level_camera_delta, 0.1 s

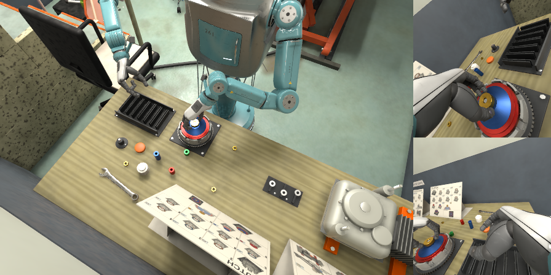R -278 801 622, 70 62 -37, -47 0 -88, 28, tips 15 17 124, 15 76 125, 6 43 74. L -58 877 506, 0 100 0, 80 0 60, 38, tips 15 -20 124, 24 -72 125, 6 -73 125. Base. Camera 977, -1 90 44, 100 1 0

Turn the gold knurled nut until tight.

Rt500500500i500499500m500500500 L500500500500500500494t500499500i500504500m500505500 B500500500
